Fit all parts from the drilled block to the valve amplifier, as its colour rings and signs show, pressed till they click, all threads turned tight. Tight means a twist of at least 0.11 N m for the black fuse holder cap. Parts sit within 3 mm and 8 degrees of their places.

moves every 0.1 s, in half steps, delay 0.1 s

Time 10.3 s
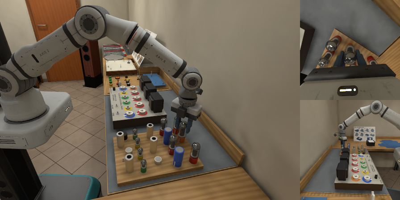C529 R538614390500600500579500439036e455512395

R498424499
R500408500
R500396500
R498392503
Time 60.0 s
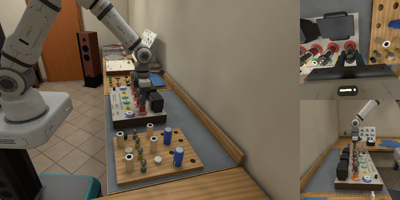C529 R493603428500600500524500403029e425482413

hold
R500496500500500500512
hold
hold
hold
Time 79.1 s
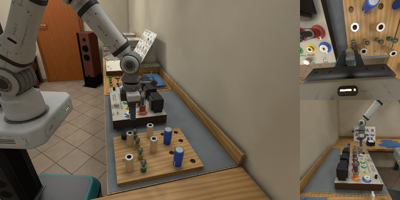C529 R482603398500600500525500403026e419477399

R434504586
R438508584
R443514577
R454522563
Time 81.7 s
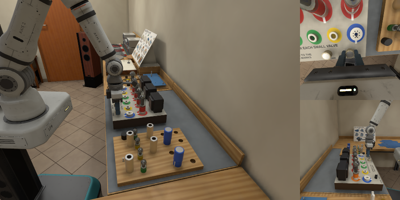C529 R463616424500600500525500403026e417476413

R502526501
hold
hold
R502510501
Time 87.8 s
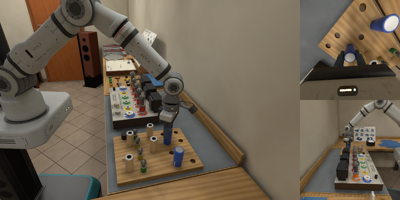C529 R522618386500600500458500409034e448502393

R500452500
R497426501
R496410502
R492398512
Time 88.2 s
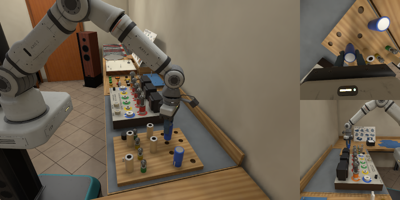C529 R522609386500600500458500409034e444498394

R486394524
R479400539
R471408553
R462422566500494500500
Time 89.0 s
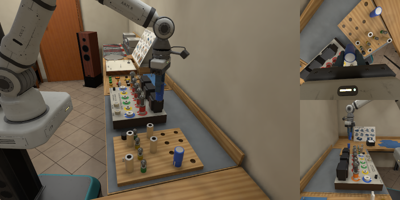C529 R510573407500600499466500406034e423479403

R447472592500478500500
R447480595500478500500
R446484597502478501500
R446490597502480501500
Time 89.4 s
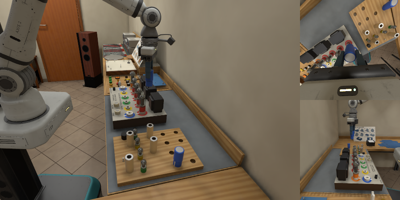C529 R499567426501600499481500402034e413474410

R446492597502480501500
R445496595500478500500
R447498595500478500500
R446500597502478501500
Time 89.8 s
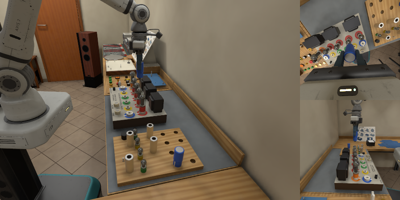C529 R487565447500600500497500400034e406472415

R446504597502478501500
R446508597500478500500
R447514595500478500500
R449522593502480501500
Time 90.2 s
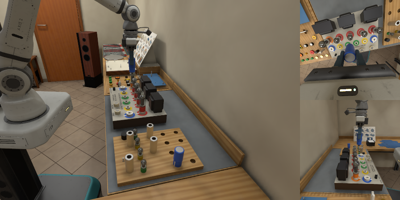C529 R476566468500600499513499401034e402471422

R450528592502482501500
R452542588502488501500
R455556581500494500500
R464570563
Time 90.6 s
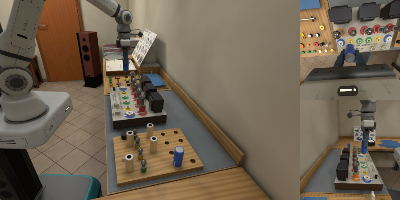C529 R465572487500600500526500403034e402474430

R475576548
R485572529
R492560512
R496538502
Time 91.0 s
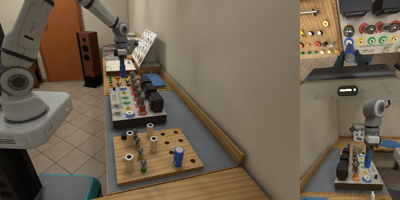C529 R459588498500600499527499404034e405479440

R499520502
R500508500
hold
hold
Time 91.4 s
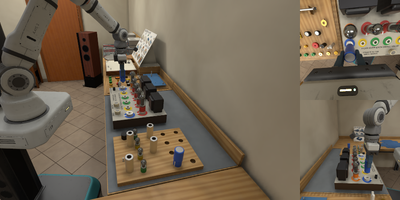C529 R458594499500600499527499404034e407481442

hold
R500500500
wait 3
R497508501
R494518501502502501500
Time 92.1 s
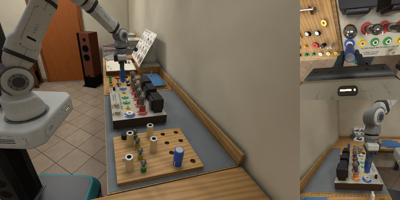C529 R458594499500600500526500404034e407481442

R496528502
R500534500500500500500
R500530500
R500522500
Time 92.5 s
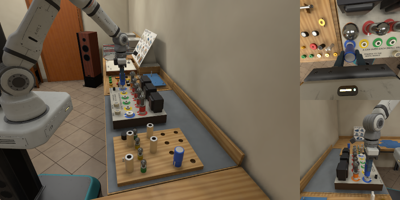C529 R458600499500600500526500403034e408482444

R498516499
R500520500
R502524501
R500524500
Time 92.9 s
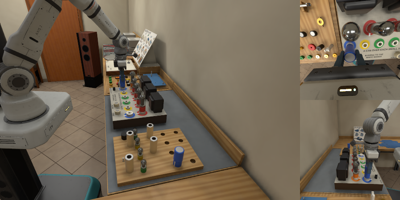C529 R457603499500600500526500403034e409484446

R500530500
R500536500
hold
hold
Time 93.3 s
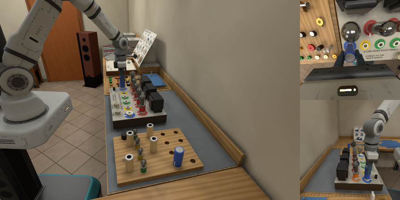C529 R457604499500600500526500403034e410484446

R502512501
R502500501
R500496500
hold
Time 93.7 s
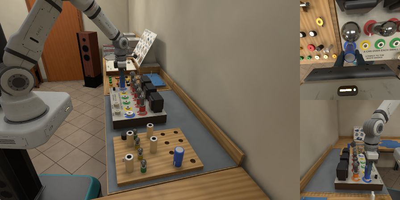C529 R457604499500600500526500403034e410484446

hold
R500498500
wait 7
R500500500500500500512
hold
hold
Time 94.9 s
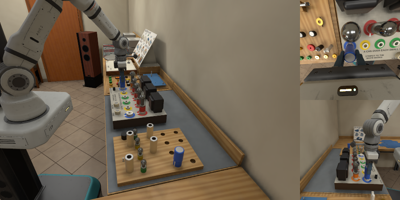C529 R457604499500600500526500403034e410484446

hold
hold
hold
R500474500
R500446500
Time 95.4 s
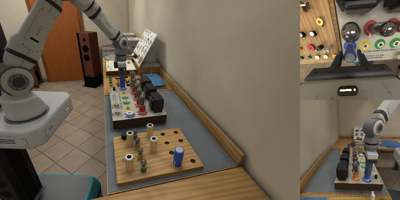C529 R457604499500600500526500403046e410484446

R501420496
R503412488
R512426455
R521450420
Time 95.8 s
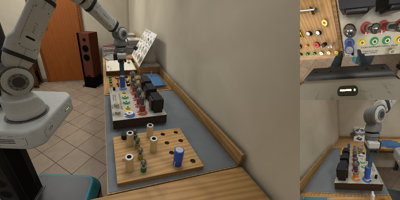C529 R458589498500600500526500403046e405479440

R527474397
R528492391500500500487
R528500391
R529500389
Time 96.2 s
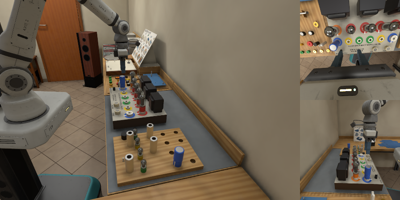C529 R463582478500600501526501403043e402473428

R529500389
R529500389
R529502389
R529500389
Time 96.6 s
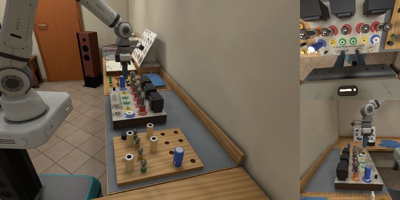C529 R470582455500600501526501403033e401470418

R529500389497502501500
R529500389
R531500390
R531500390
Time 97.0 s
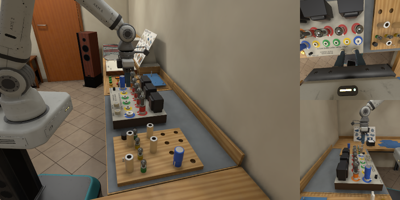C529 R476582431500600500525500403033e402470410

R529502389
R529506389500500500500
R531510390
R531512390
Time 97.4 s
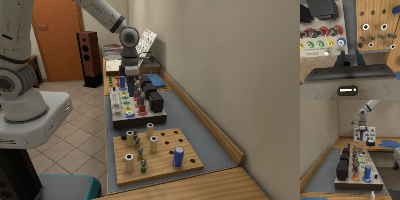C529 R482583407500600501525501403033e406471403

R530520392
R529528394
R528542398
R528552405
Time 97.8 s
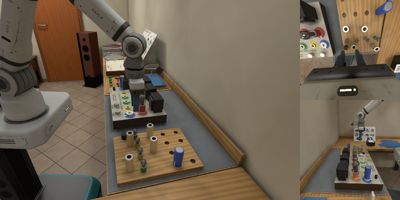C529 R489587384499600501525501403033e413474394

R524568419
R518578437
R511574462
R505562482
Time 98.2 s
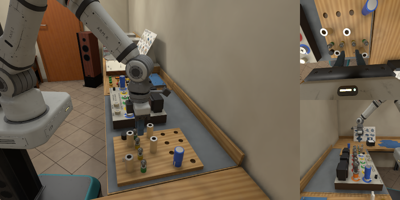C529 R494601366499600501525501403033e425482385

R502542494
R499526497
hold
R500502500
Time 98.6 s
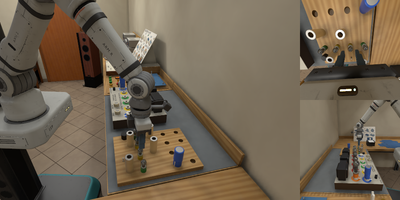C529 R494611364500600500525500403033e430487383

hold
hold
hold
R498514499
R498530499
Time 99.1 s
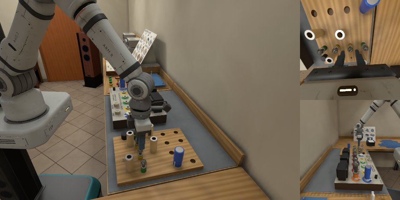C529 R494611364500600500525500403033e430487383

R499542497
R500544500
R500538500
R500530500
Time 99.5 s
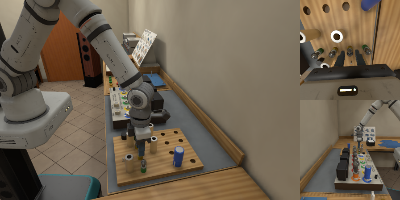C529 R494620364500600500525500403033e434490381

R500516500
hold
hold
R500498500500500500467
hold
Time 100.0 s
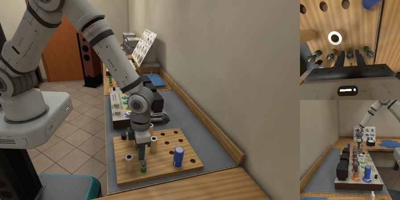C529 R494623364500600500525500403033e437493381

hold
hold
hold
hold
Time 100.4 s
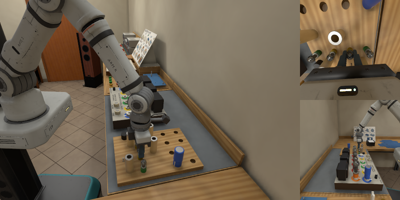C529 R494623364500600500525500403019e437493381

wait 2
R500476500
R499450502
R497422508
R493410517
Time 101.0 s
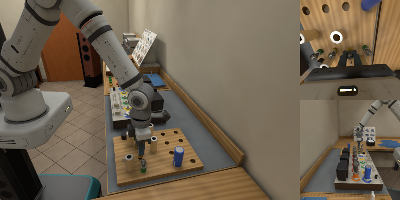C529 R494618364500600500525500403019e434490381

R489410541
R482420565
R476438588
R473458600
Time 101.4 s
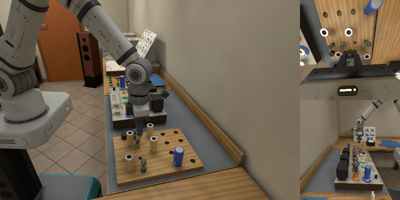C529 R492600372500600500525500403019e423480388

R471474606
R472486609
R471494611
R471498611
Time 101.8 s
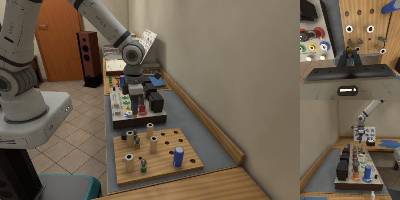C529 R486593394500600500525500403019e414474398

R469500610
R472500609
R472500609
R472500609
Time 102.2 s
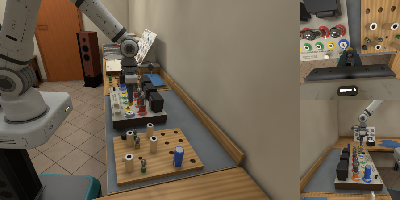C529 R479593418500600500525500403019e410473407

R471500611
R471500611
R472502612
R473504610
